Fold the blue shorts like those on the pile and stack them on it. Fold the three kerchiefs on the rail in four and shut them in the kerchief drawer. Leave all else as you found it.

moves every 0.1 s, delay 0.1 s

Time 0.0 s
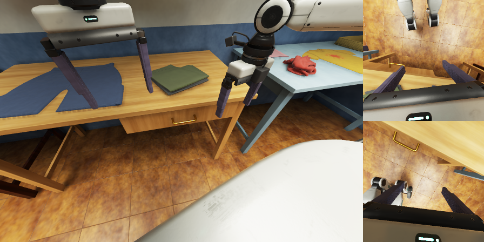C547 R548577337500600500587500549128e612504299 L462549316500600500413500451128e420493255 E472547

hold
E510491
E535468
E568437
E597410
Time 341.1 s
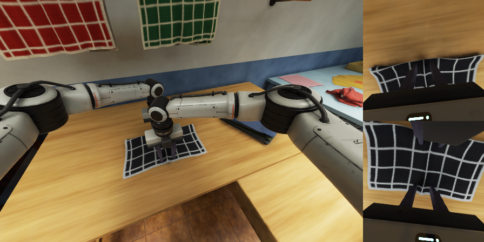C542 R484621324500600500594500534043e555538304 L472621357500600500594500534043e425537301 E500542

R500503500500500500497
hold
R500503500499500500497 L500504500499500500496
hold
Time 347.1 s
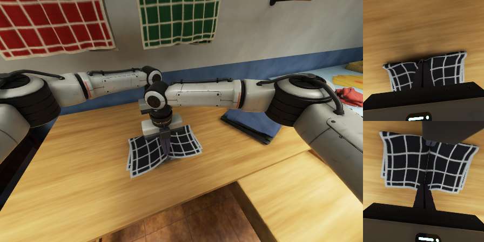C542 R484609323500600500594500534002e556532304 L472609357500600499594500534002e424532300 E500542

R500496500 L500497500
hold
hold
hold
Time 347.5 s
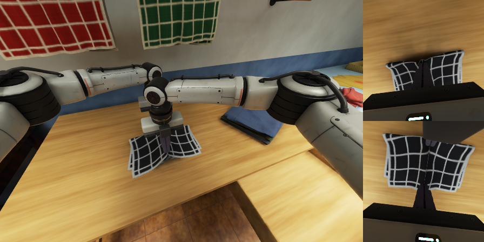C542 R484607324500600500594500534002e556531304 L472607357499600499594501533002e425531300 E500542

hold
R500502500500501500521
R501504501500501500540
R501507502500500500540
R501508502500500500540
R501508502500500500540
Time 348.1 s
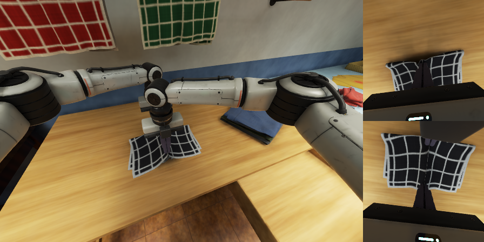C542 R484609324500600500594500533010e556532304 L472607357499600499594501533002e425531300 E500542

R500508502500500500535e499502500
R500509502e498501500
R500509501500500500530 L500500500
R500509501
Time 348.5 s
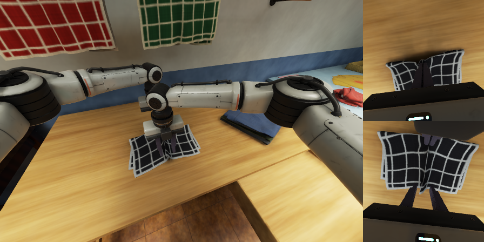C542 R484612325500600500594500533050e556534304 L472607357499600499594501533002e425531300 E500542

R500509500
R500509500
R500509500
R501509500
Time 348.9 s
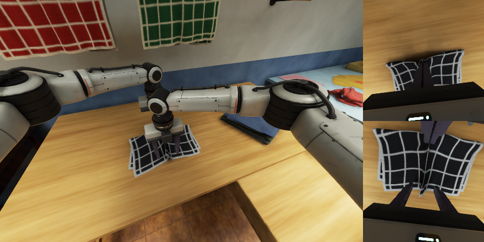C542 R484616325500600500594500533072e555536304 L472607357499600499594501533002e425531300 E500542

R500508500
R500507500
R500505500
hold
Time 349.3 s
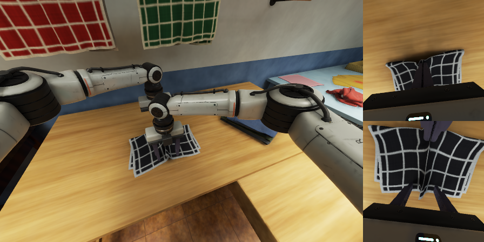C542 R485620325500600500594500533072e555538304 L472607357499600499594501533002e425531300 E500542

hold
hold
R500500500500500500497
hold
R500500500500500500492
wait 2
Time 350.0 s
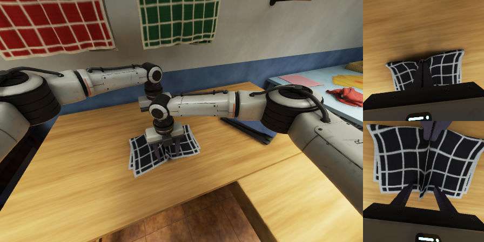C542 R485620325500600500594500533064e555538304 L472607357499600499594501533002e425531300 E500542

hold
R500500500500500500495
hold
hold
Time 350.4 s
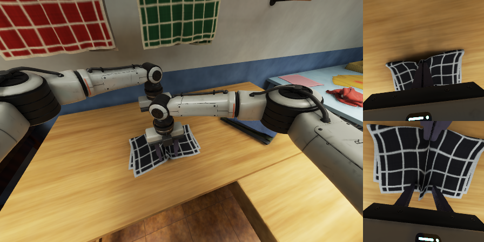C542 R485620325500600500594500533059e555538304 L472607357499600499594501533002e425531300 E500542

hold
R500500501500500500495
hold
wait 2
R500500499500500500494
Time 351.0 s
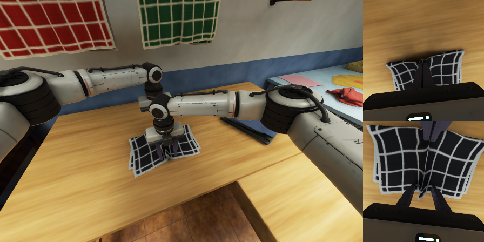C542 R485620325500600500594500533054e555538304 L472607357499600499594501533002e425531300 E500542

hold
R500500500
hold
R500500500500500500495
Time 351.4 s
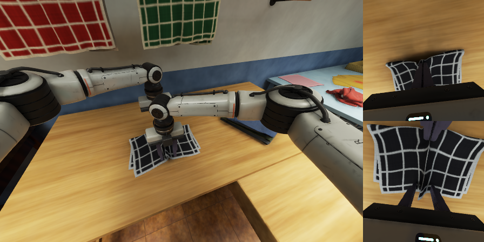C542 R485620325500600500594500533048e555538304 L472607357499600499594501533002e425531300 E500542

hold
R500500500500500500495
hold
hold
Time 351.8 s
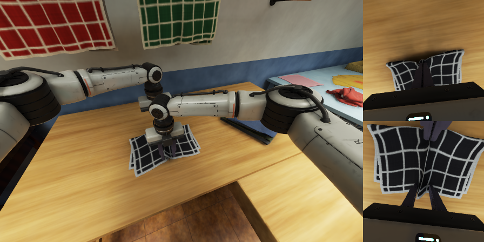C542 R485620325500600500594500533038e555538304 L472607357499600499594501533002e425531300 E500542

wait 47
R500500500500500500495
hold
hold
hold
hold
R500500500500499500497
hold
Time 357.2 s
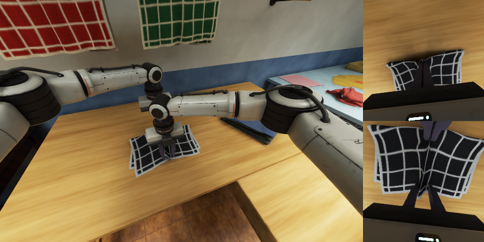C542 R485620325500600500594500533033e555538304 L472607357499600499594501533002e425531300 E500542

hold
R500500500500501500490
R500500500500501500490
R500500500500500500490
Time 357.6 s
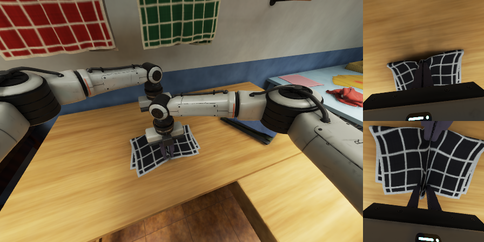C542 R485620325500600500594500534020e555538304 L472607357499600499594501533002e425531300 E500542

R500500500500500500490
R500501500500500500495
R500501500500500500495
R500502500
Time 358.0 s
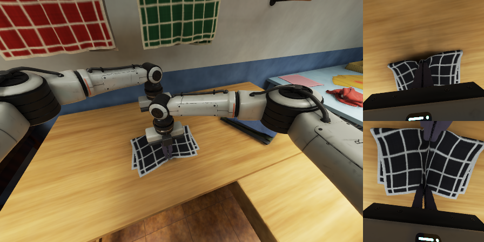C542 R485620325500600500594500533006e555538304 L472607357499600499594501533002e425531300 E500542

hold
hold
R500502500500500500490
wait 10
R500499499499499500500 L500498500
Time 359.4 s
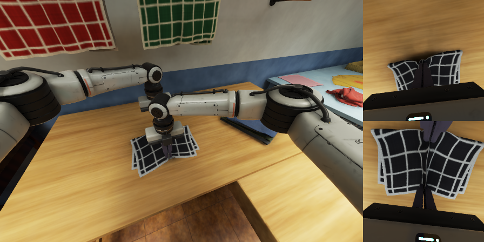C542 R484620325500600500594500533005e555538304 L472607357499600499594501533002e425531300 E500542

R500494499 L500495500
R500489499 L500492500
R499485499 L500490500501499500500e499491499
R499482499 L500489500
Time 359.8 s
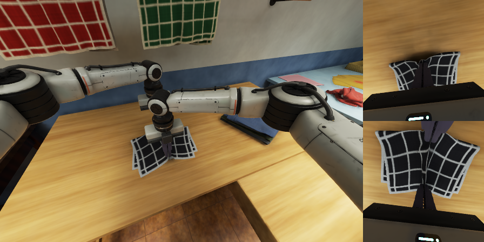C542 R484616325500600500594500534003e555537304 L472605356500600499594501533002e424530300 E500542

R500481499 L500489500500500499500
R500481499 L500490500
R500481499e500487499 L499490500
R500485500 L500492500
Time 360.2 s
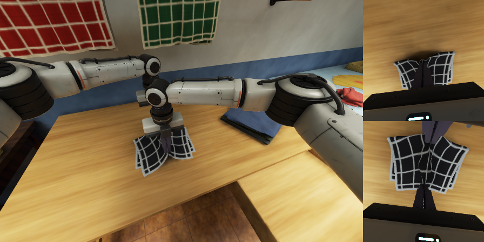C542 R484608324500600500594500534003e556533304 L472600356500600500594500534002e424527300 E500542

R500490499 L500494500
R500495500 L500497501
R500498500
hold
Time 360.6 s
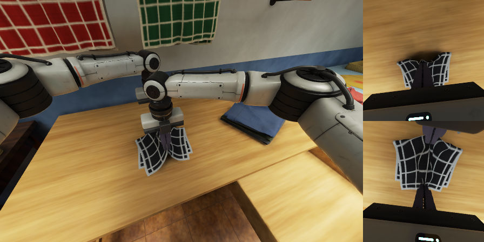C542 R484604324500600500594500534003e556529303 L472598357500600500594500534002e424526299 E500542

hold
R500494500 L500494500501500500500
R500488500 L500487500
R500480500 L500480499
R500475500 L501476499
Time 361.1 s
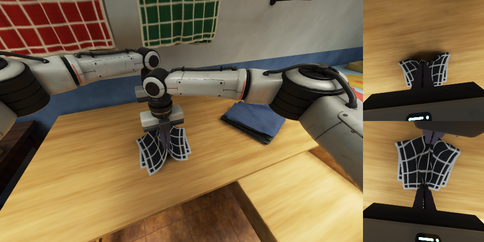C542 R484601324500600500594500534003e556528303 L472595357500600501594499534002e423524299 E500542

R500472500 L501473499e504485498
R500473500 L501472499500499501500e505484497
R502473500501496500500 L499472498500495500500e501487497
R505473500501491499500 L499473497500491499500e497488495
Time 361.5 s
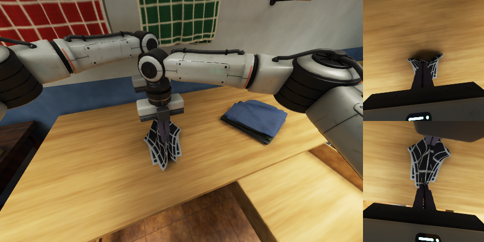C542 R484589324500600500594500534003e556523302 L473584356500600501594500534002e425519298 E500542

R508474500501489498500 L497474496501489498500e493486494
R510476501501489498500 L496477494501489498500
R511482502501488498500 L496482494501488498500
R512488502501487497500 L498488494501487498500
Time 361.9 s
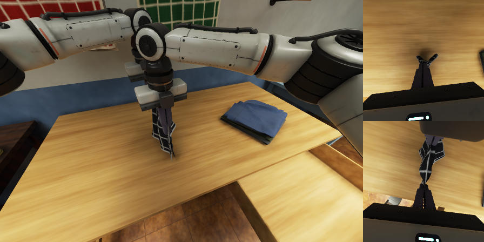C542 R487578325502600502588498548003e558517301 L471572354502600502588497548002e422513296 E500542

R513493502501487497500 L499493494501487498500
R514495502502487498500 L501494494502487498500
R514495503502487498500e512495498 L502495494502487498500
R515496504502487498500e512494498 L503496493502487498500
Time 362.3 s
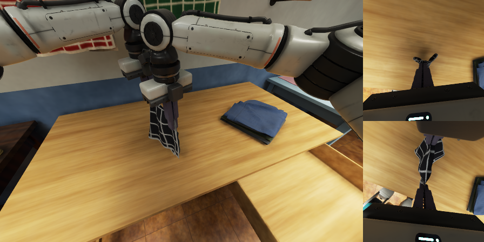C542 R493574326504600504577494564003e562515301 L471568352505600505576493564002e417511293 E500542

R514497504502487498500 L502497493501487498500
R513497504502487498500 L502497493501487498500
R512498504502487497500 L503498492502488498500
R512499505502487497500 L503499492502488498500e492493493
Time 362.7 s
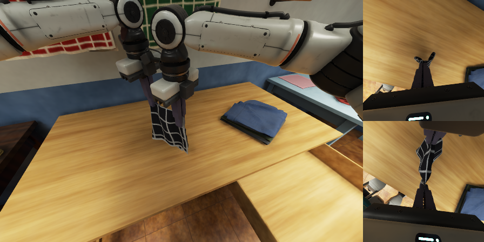C542 R499573327506599509562490578003e567514300 L472567349506599509562489578002e414509292 E500542

R510499506502487498500 L502500492502487498500
R509499506502487499500 L502499492502487498500
R507500506502487499500 L501500492502487499500
R506501506502487499500 L501500492502487499500
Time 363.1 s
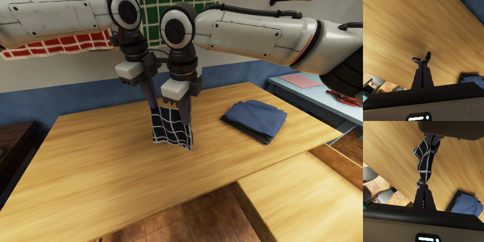C542 R504572330506599513545485588003e571514300 L473567345507599514545484588002e410507289 E500542

R506500506502487499500 L501500491502487499500
R506500506502487499500 L501500491501487499500
R506500505502487500500 L501500491501487500500
R505500505502487500500 L501500491502487500500
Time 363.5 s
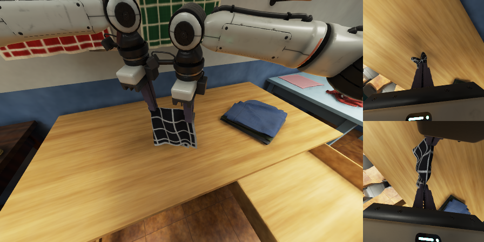C542 R506572333505598517527482595003e575515299 L474567341505598518527481595002e409505287 E500542

R504500504502490499500 L501500492502490500500e499492495
R502500502502493499500 L500500494501493499500
R501500502501496500500 L500500497500496499500
R501500501
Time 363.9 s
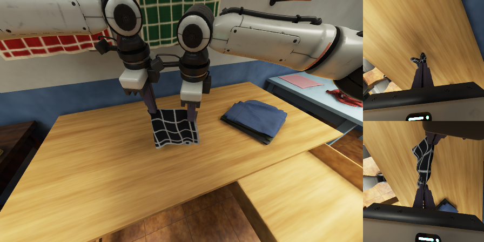C542 R508572334502598521512479597003e578516299 L474567338502598521512479597002e408502285 E500542

hold
hold
hold
hold
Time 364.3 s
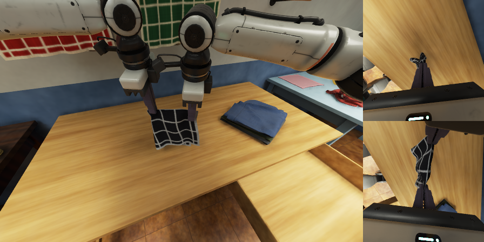C542 R508572334502598521511479597003e578516299 L474567338502598521510479597002e408502285 E500542

hold
hold
hold
hold
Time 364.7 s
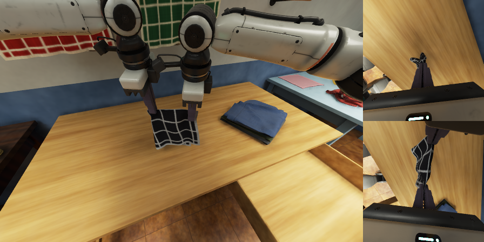C542 R508572334502598521511479597003e578516299 L474567338502598521510479597002e408502285 E500542

hold
hold
hold
hold
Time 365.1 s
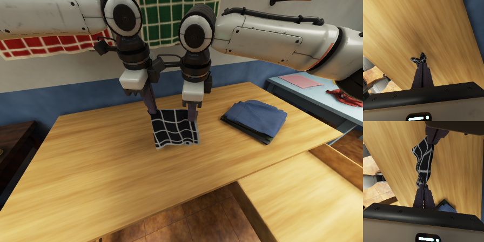C542 R508572334502598521511479597003e578516299 L474567338502598521510479597002e408502285 E500542

B500500497
B500500490
B500500481
B500500471
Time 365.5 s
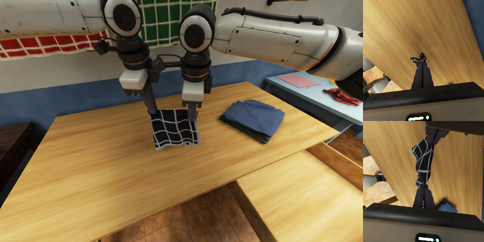C542 R508572334502598521511479597003e578516299 L474567338502598521510479597002e408502285 E500542

R501500500 L501500500 B500500463
B500500455
L501500500 B500500448
R501500500 B500500441
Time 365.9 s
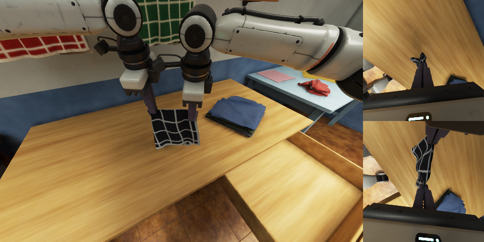C542 R508572334502598521511479597003e577516300 L474567338502598521510479597002e407502283 E500542

L501500500 B500500435
B500500430
B500500426
B500500422
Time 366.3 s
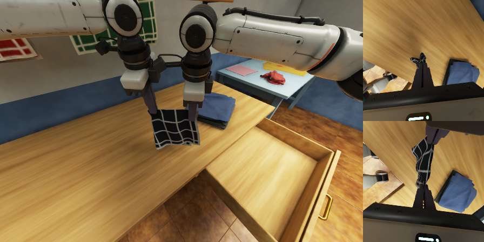C542 R509572334502598521511479597003e576516301 L475567338502598521510479597002e406502283 E500542

L501500500501501500500 B500500420
B500500420
B500500420
B500500420
